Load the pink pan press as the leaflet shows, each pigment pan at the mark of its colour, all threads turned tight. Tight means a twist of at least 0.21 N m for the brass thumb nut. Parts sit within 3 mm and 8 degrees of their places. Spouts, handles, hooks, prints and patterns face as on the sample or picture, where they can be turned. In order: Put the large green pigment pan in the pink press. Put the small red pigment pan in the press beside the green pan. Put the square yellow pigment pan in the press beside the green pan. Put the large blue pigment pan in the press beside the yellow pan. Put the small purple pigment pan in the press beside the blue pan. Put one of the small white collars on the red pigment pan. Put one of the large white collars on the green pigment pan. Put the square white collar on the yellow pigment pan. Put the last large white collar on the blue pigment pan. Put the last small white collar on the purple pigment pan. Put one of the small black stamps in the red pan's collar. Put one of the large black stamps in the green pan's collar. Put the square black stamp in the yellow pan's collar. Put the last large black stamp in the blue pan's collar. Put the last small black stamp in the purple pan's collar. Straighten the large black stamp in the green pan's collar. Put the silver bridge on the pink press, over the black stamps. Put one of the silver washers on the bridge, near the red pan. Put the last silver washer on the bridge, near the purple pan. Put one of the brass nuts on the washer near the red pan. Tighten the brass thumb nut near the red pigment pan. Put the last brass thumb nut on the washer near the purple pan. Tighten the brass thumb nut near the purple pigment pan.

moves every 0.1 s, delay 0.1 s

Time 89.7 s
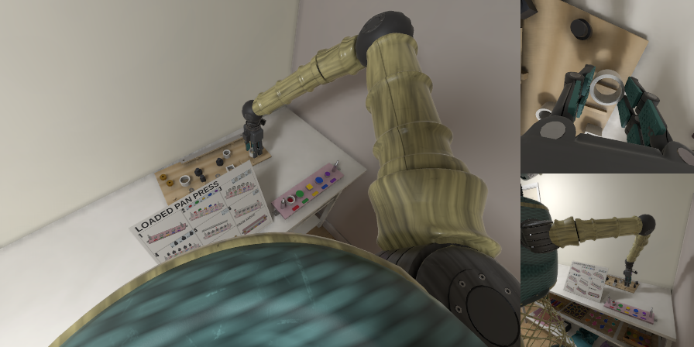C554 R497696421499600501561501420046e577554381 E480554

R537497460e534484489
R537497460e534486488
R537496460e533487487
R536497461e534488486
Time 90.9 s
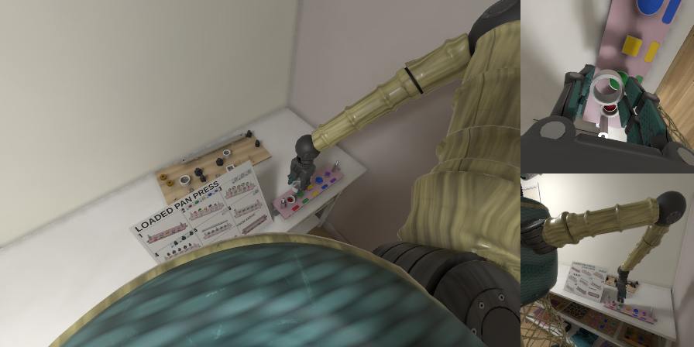C554 R544695372500600500561500420046e621545362 E480554

R502510497
hold
hold
hold
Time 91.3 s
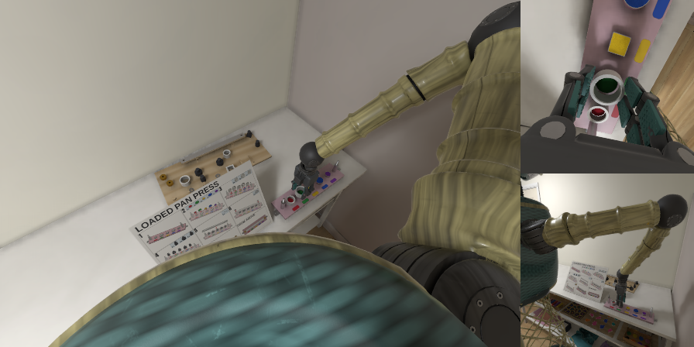C554 R546699370500600500561500420046e620547363 E480554

hold
hold
R498500500
hold
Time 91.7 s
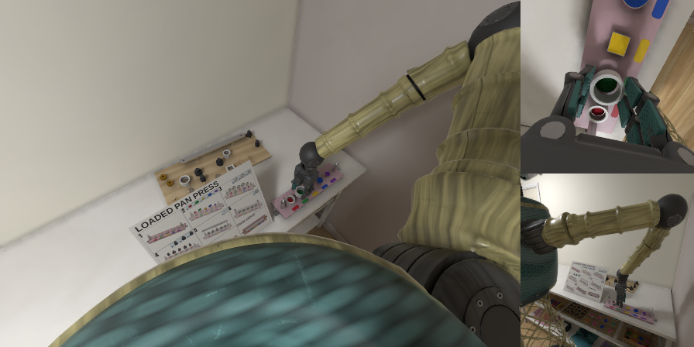C554 R545699370500600500561500420046e620547363 E480554

R499499500
hold
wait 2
R500501499
R500503499
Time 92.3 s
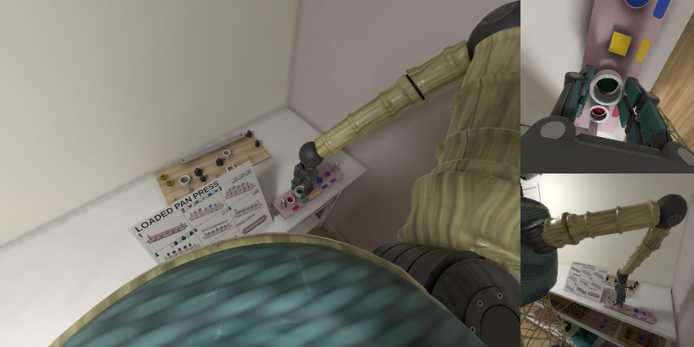C554 R545699370500600500561500420046e620547363 E480554

R500504500
R499504500
R499505500
R500505500
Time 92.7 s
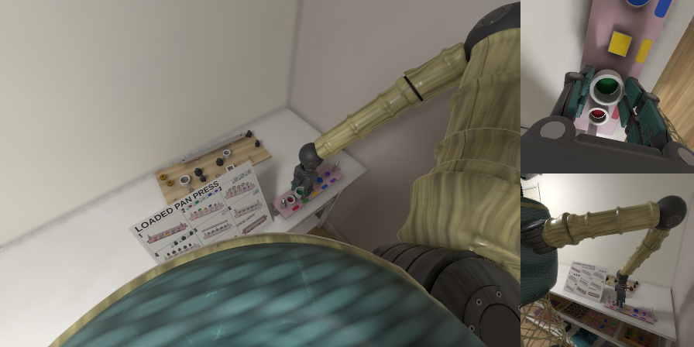C554 R545701370500600500561500420046e619548364 E480554

R500505500
R500505500
hold
hold
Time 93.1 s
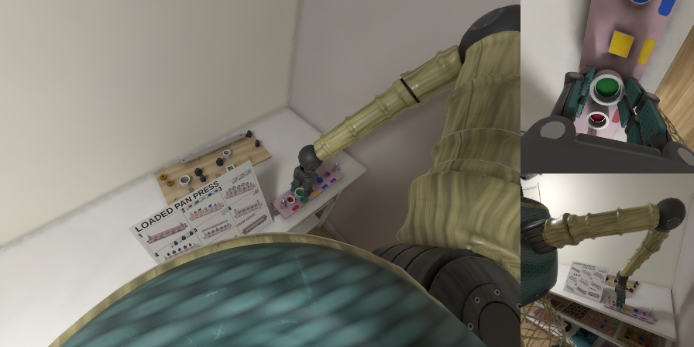C554 R545703370500600500561500420046e618549365 E480554

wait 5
R499500499500500500510
hold
hold
R500499500
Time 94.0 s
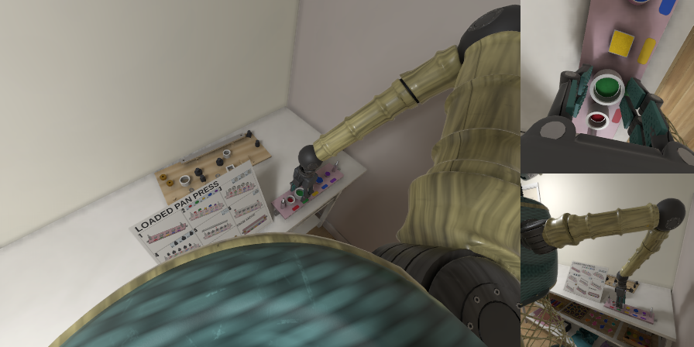C554 R545703370500600500561500420056e618549365 E480554

hold
R497493501
R493484503500501500500
R481480509500502500500
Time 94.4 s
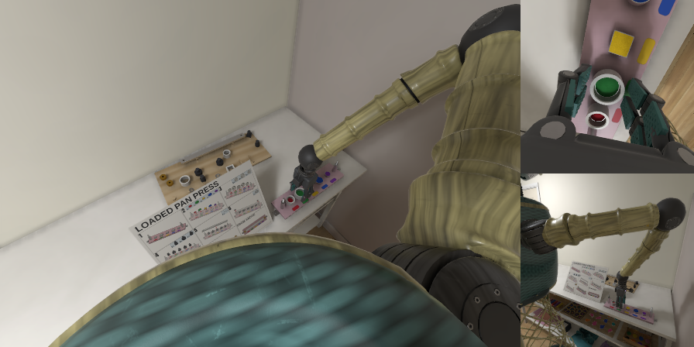C554 R544701371500600500561500420056e618547364 E480554

R467480515500503500489e478488510
R456485521500503500500e467493516
R452492523500503500500e458497520
R451496524500502500500e455500520
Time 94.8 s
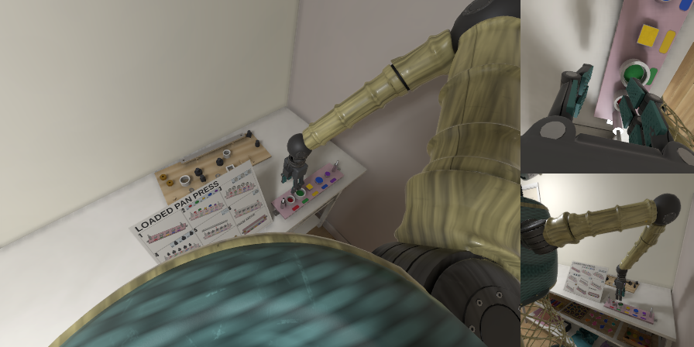C554 R529693378500600500557500418045e604543371 E480554

R450497523500502500500e457503518
R450497523500503500500e458504516
R450497523501503501500e458504514
R450497522501503501500e459505512
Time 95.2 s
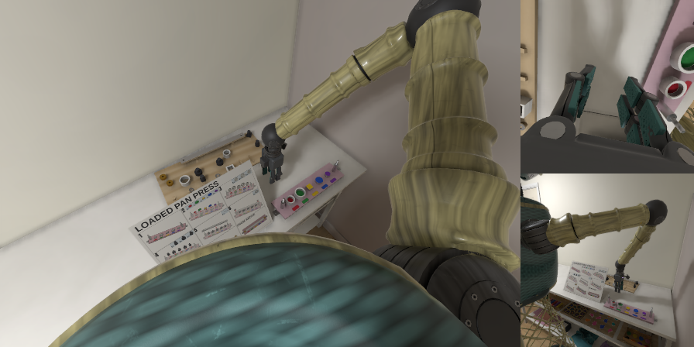C554 R507692388501600499554499416045e584545378 E480554

R450497520500503500500e459508511
R449497519500503500500e461507509
R448498517501503501500e459509508
R449501517501503501500e459513507
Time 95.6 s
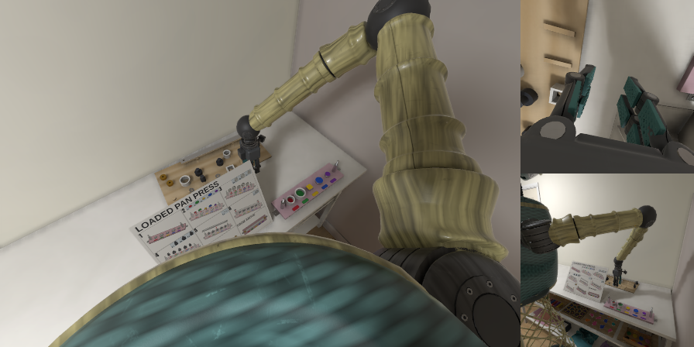C554 R485691397500600499550499413045e566548382 E480554

R453506516501503500500e461516506
R464511512e468516504
R479514507500501501500
R492511503
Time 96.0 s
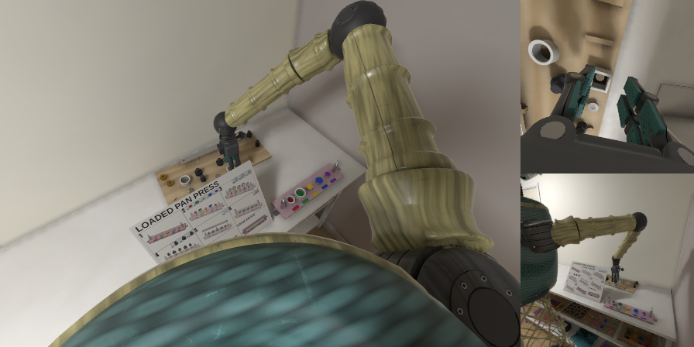C554 R467694403501600500547499412045e552555384 E480554

hold
R501500500501500500500
hold
hold
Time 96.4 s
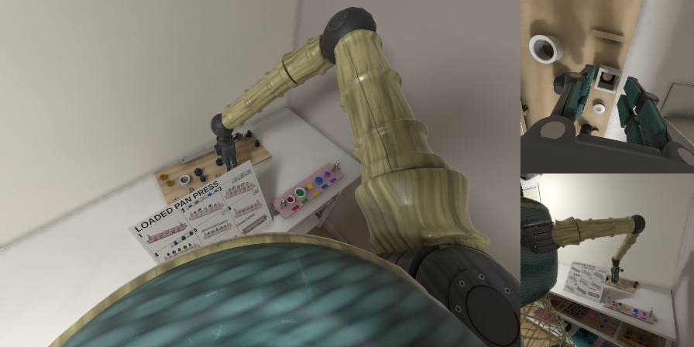C554 R465696403500600500546500411045e551556384 E480554

R500503500
R501507500
R501512500
R500515500
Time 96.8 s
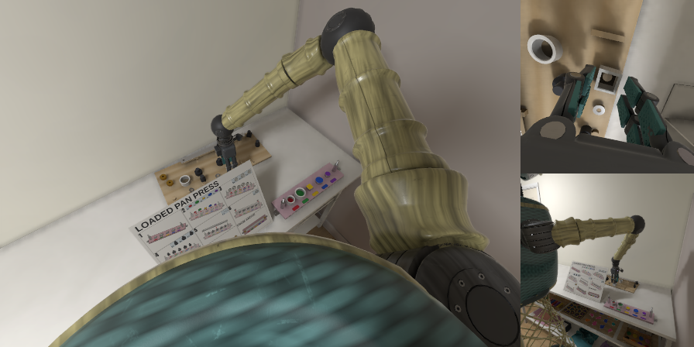C554 R466698403500600500546500411045e550558384 E480554

R499513500
R499508500
R500504500
R500501499
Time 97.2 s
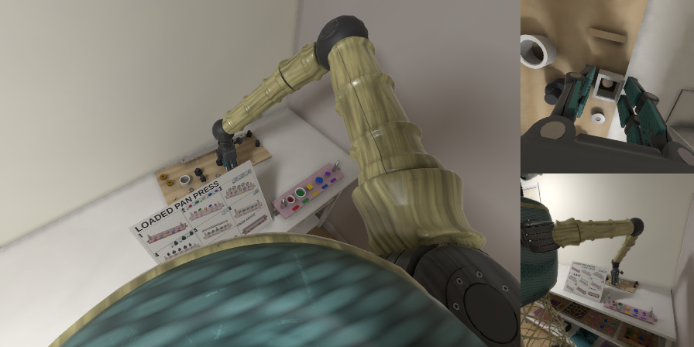C554 R466704404500600500546500411045e549560385 E480554

hold
R500499500500500500486
R500500500
hold
hold
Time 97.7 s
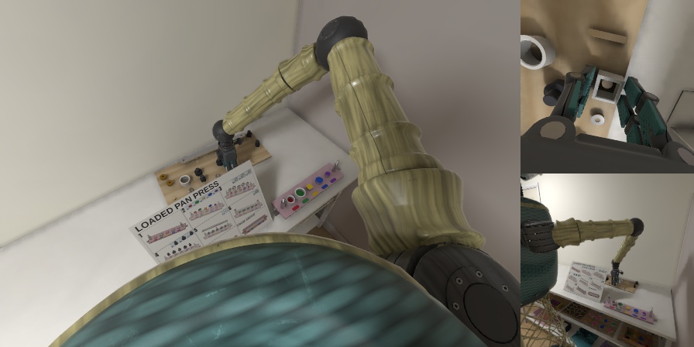C554 R466704404500600500546500411045e549560385 E480554

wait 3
R500499500500500500493
R500499500500500500504
hold
R499500499
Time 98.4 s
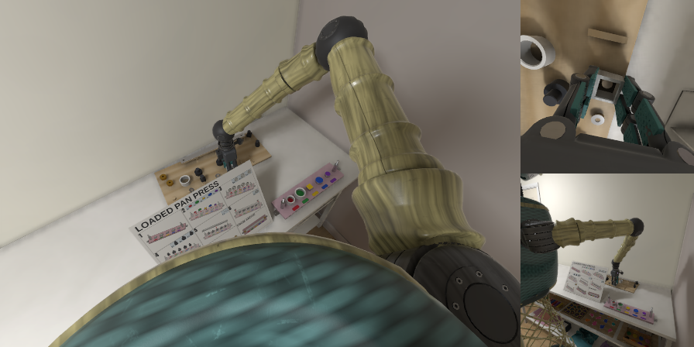C554 R466704404500600500546500411036e549560385 E480554

hold
hold
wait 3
R506492498e509496500
R514485496500499500500
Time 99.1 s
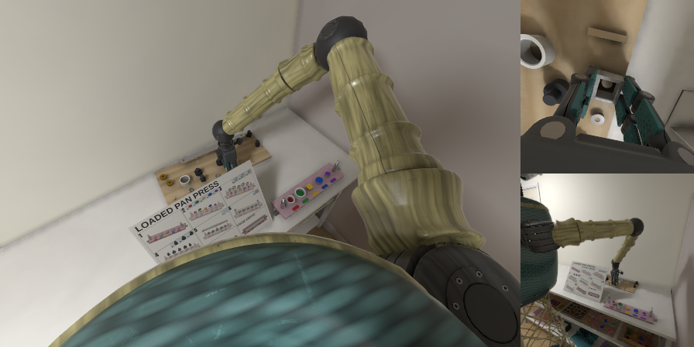C554 R466703403500600500546500411036e550560385 E480554

R528483493
R541485489500498500500e536482496
R547489487500497500500e543484494
R550493486499497500500e543487493
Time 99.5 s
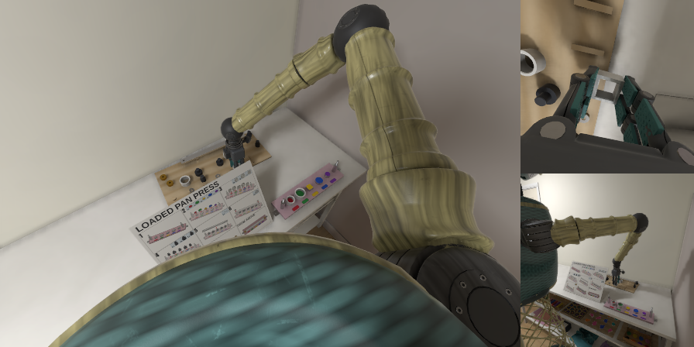C554 R480697400500600501549501413036e565552383 E480554

R551494486499498499500e544487491
R551494486500498499500e544487489
R551496486500497499500e543490488
R551495486499497500500e543490486
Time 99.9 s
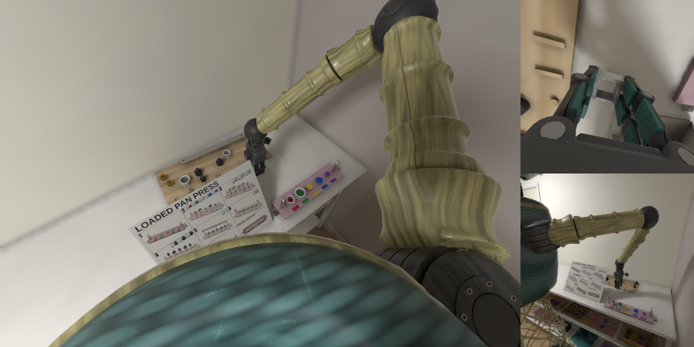C554 R503694394500600501552501415036e585546378 E480554

R550495486499497500500e544492484
R550495486e546493481
R550495486500498499500e546494479
R550496486500497499500e546495477
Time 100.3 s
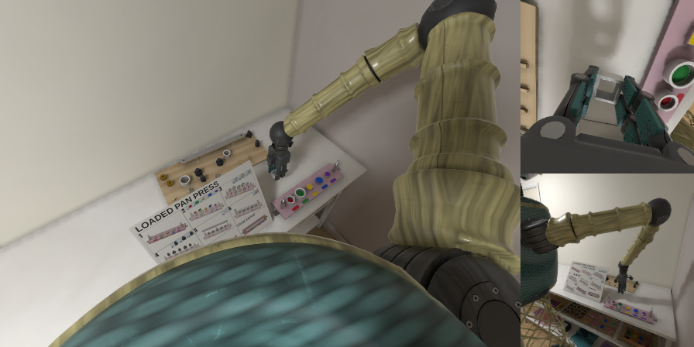C554 R525692388499600500555501417036e605543370 E480554

R550497486500497499500e546496475
R550499486500498499500e545499473
R546505487500498499500e540503475
R540512489500498499500
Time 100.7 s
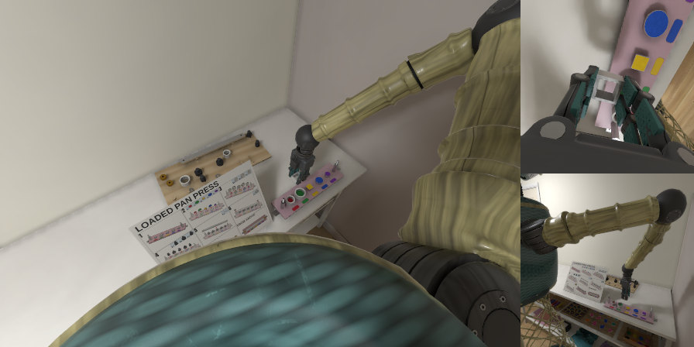C554 R547691382499600501558501419036e625543358 E480554

R525517493
R511516497500499499500
R503510499
hold
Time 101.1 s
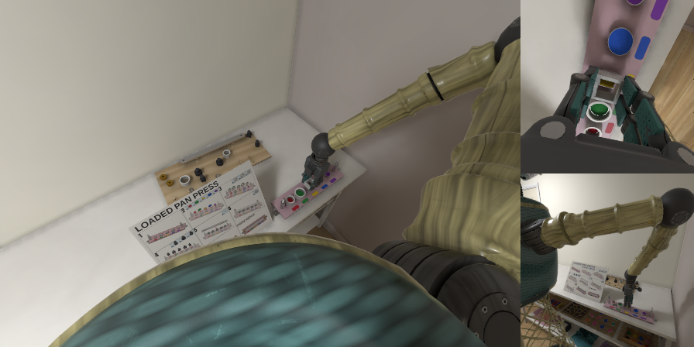C554 R557698379500600500560500420036e628546357 E480554

hold
hold
R500500500
R499501500
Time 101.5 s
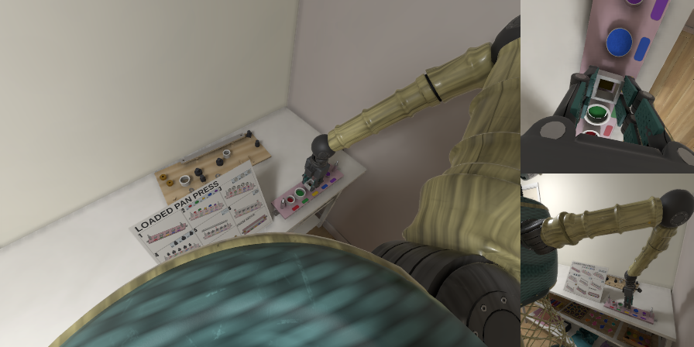C554 R557698379500600500560500420036e628546357 E480554

R499503500
R500504500
R500504500
R500505500
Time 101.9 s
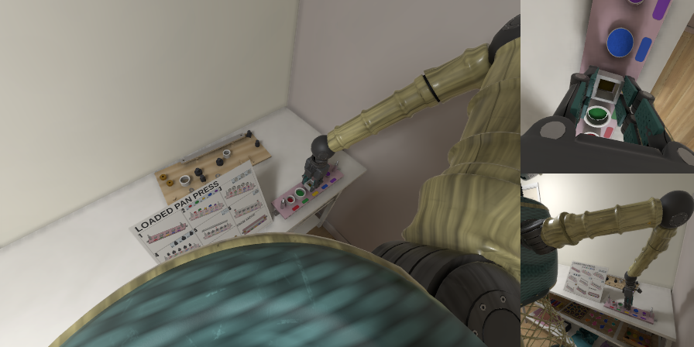C554 R557700379500600500560500420036e628547358 E480554

R499505499e501506501
R499505499e501506501
R500505499
hold
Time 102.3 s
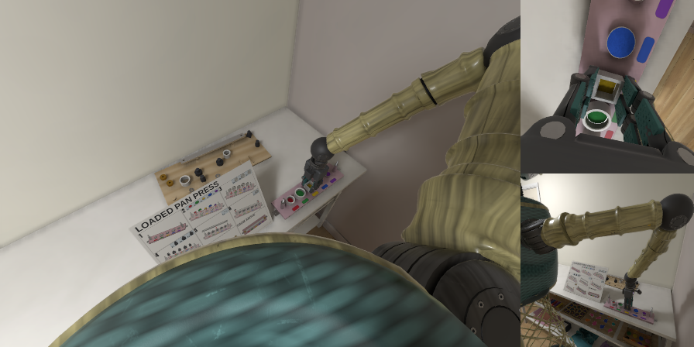C554 R557703379500600500560500420036e627550359 E480554

R499499500
hold
hold
R500500499
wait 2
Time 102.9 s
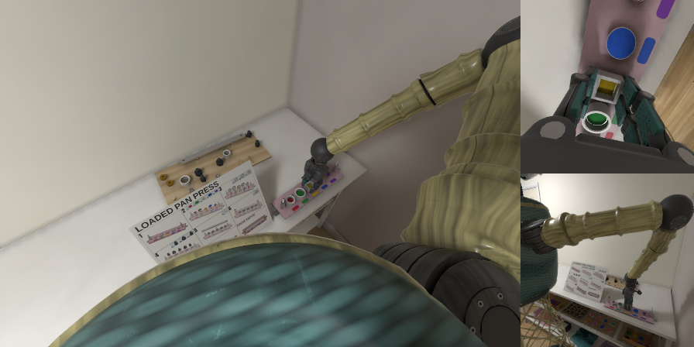C554 R557703379500600500560500420036e627550359 E480554

R499500500500500500510
R499500500500500500509
hold
hold
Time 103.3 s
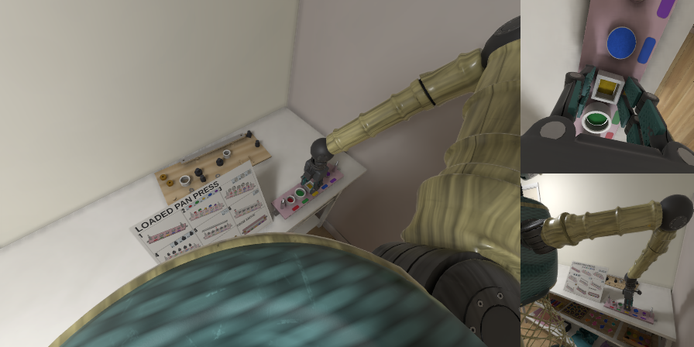C554 R557703379500600500560500420046e627550359 E480554

R500499499
R498492500
R496482501
R486475504
R473474508e486485506
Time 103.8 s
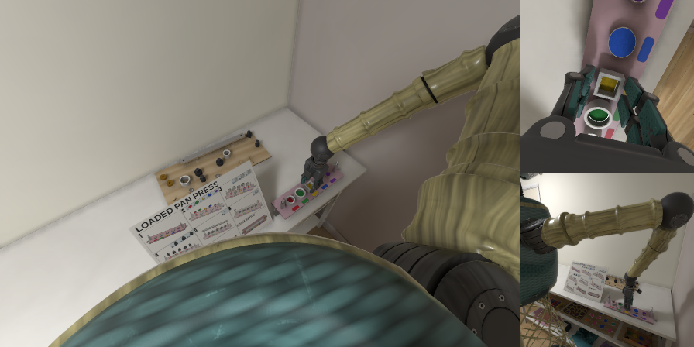C554 R556698380500600500560500420046e627545358 E480554

R460480512e473489516
R451488515e460493524
R447495516e453497527
R447499516500500501510e452501525
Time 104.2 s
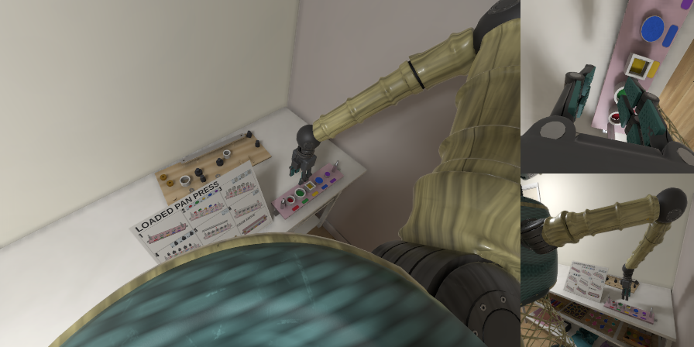C554 R537691385501600500560500420046e611542367 E480554

R447499515500500501500e454503522
R446499514e454504520
R446500513e454505518
R446500512e454507516
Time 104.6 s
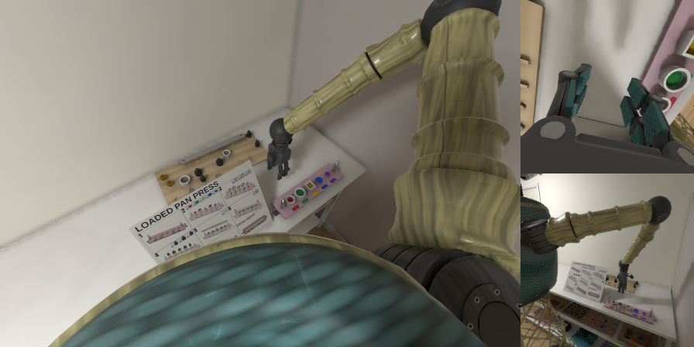C554 R514690392500600500560500420056e589543376 E480554

R446500510e457506513
R445499508e454508512
R445499504e454508510
R445500501e455508508
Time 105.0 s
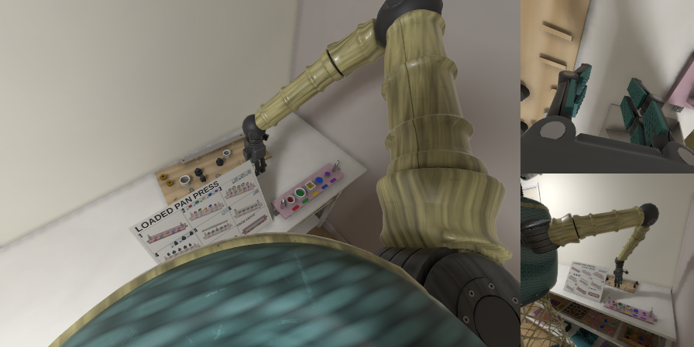C554 R490691396500600500560500420056e569547381 E480554

R445500496e455508506
R447499492e456505503
R446499491e456507502
R446500492e457509501
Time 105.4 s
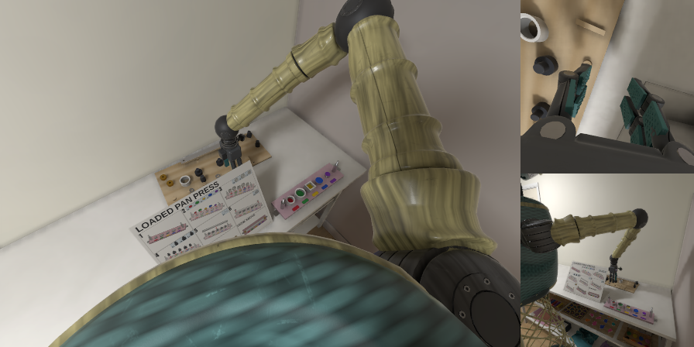C554 R466690394500600500560500420056e549549383 E480554

R446500492e455509499
R446501492e456510497
R446500493e457512496
R445500494e456512494
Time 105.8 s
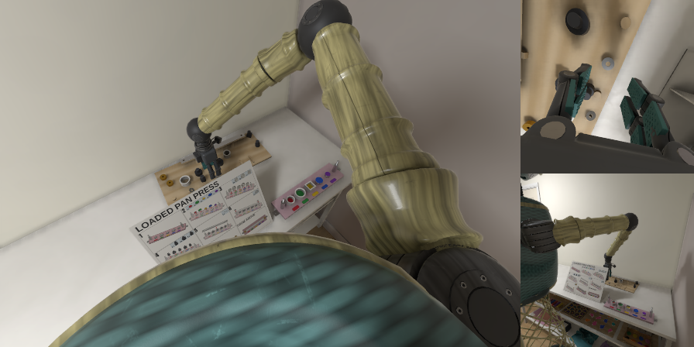C554 R442691390500600500560500420056e530554382 E480554

R446503495e457516493
R448508494e459520492
R460512496
R477515498
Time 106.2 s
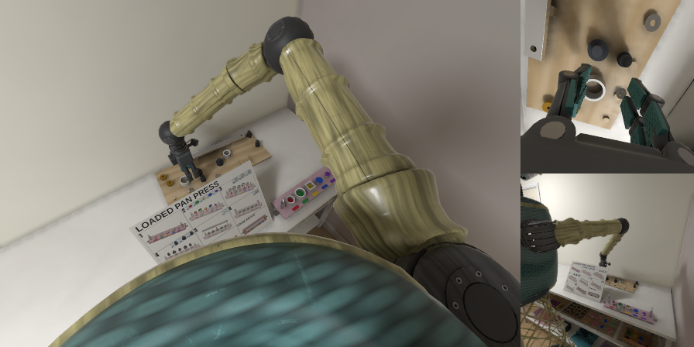C554 R418693387500600499560499420056e512562379 E480554

R490511499
hold
hold
hold
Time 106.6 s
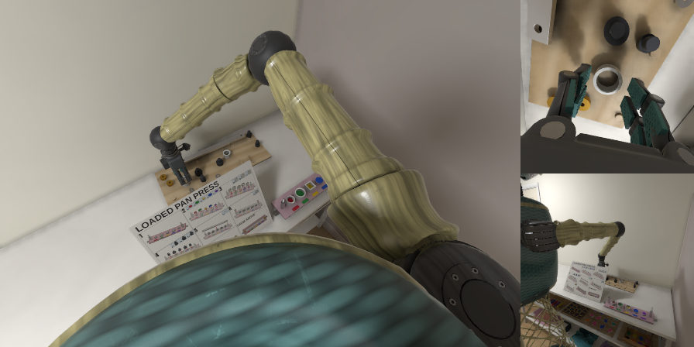C554 R414697387500600500560500420056e509565378 E480554

hold
hold
hold
R501500500
hold
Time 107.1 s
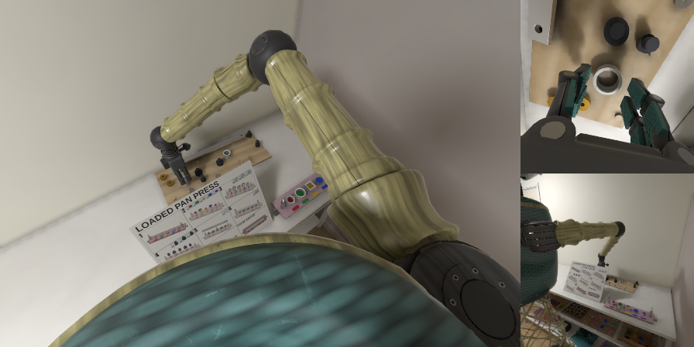C554 R414697387500600500560500420056e509565378 E480554

hold
R500504500
R500509500
R500513500
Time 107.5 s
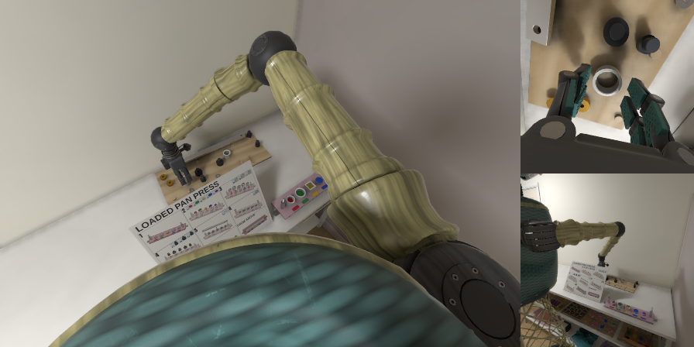C554 R414699387500600500560500420056e508566378 E480554

R500514500
R500512499e499510500
R500508499e499507500
R500503500e500503500
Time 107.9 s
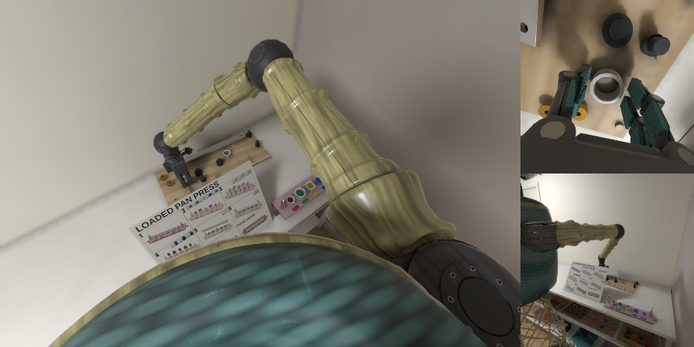C554 R415704387500600500560500420056e508570378 E480554

hold
R500499500500500500485
hold
hold
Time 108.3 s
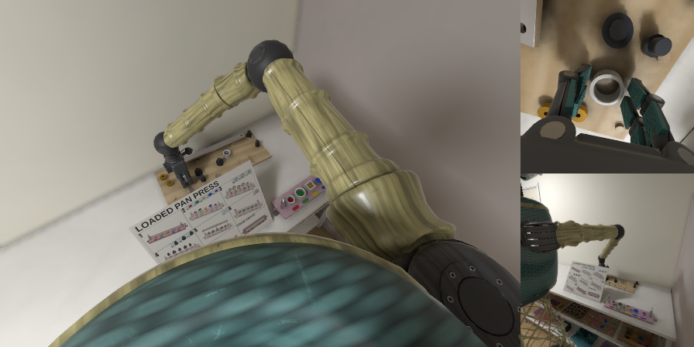C554 R415704387500600500560500420046e508570378 E480554

hold
hold
R500500499500500500494
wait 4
R499490500
R501479500
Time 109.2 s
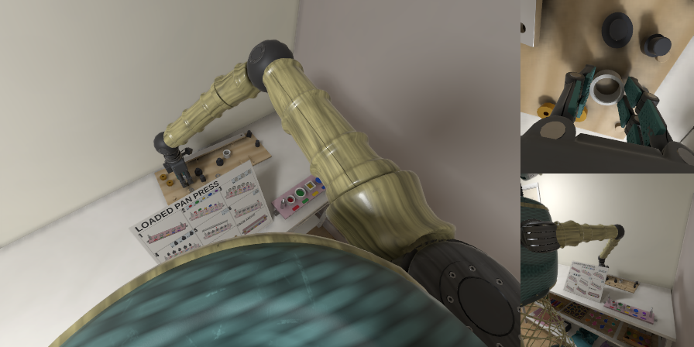C554 R415703387500600500560500420045e508568378 E480554

R508471502e512478503
R518471502e520477505
R532476505e532476507
R545484506e539479508
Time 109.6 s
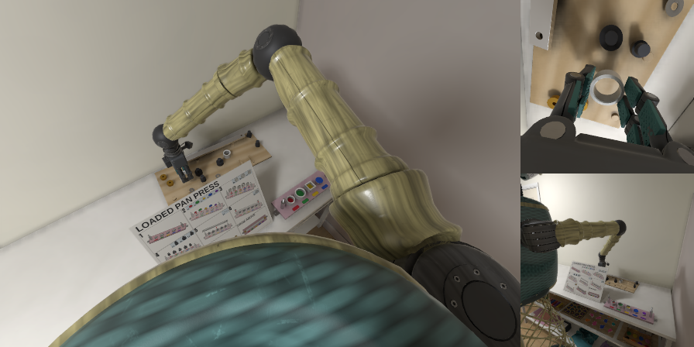C554 R420692388500600501560501420045e517558380 E480554

R551491507e544484508
R553496507e545488507
R553500507e543490505
R552500507e541490503
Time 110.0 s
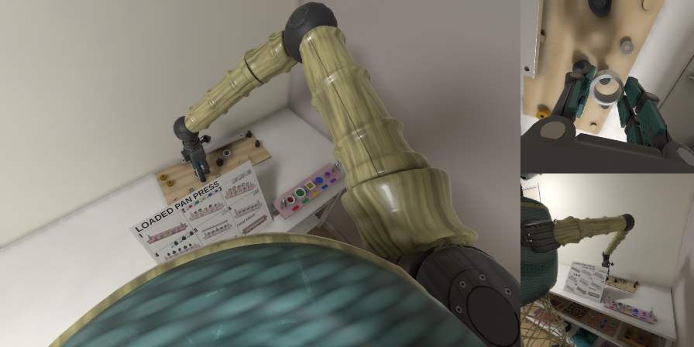C554 R442689391499600500560501420045e536552383 E480554

R553501505e543492502
R553500505e543491500
R554500504e542490498
R553500503e542492497
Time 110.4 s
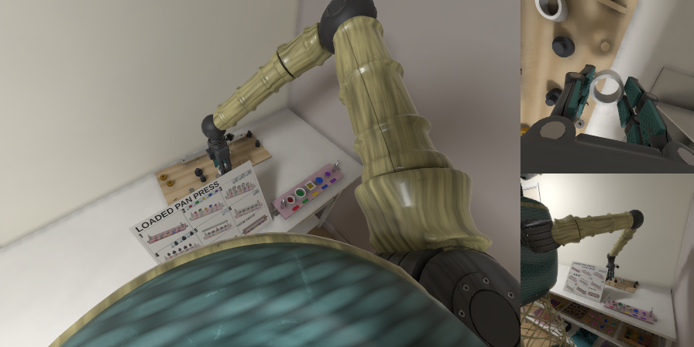C554 R466689394499600500560501420045e555547383 E480554

R553500503e544492495
R553501502e544495494
R552500501e545495492
R553500501e545494490
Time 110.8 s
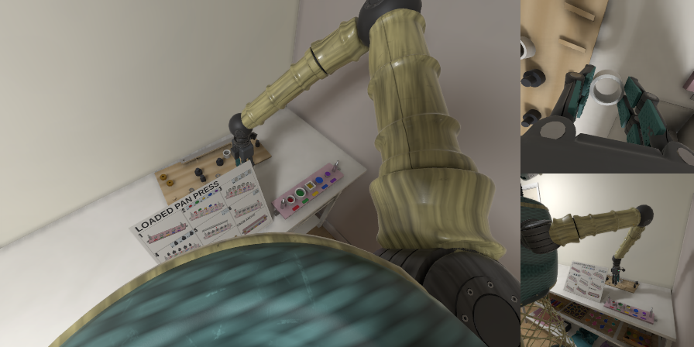C554 R489689395499600500560501420045e575545380 E480554

R554501499e543497489
R553500498e543497487
R552500497e543498485
R553500497e546498482
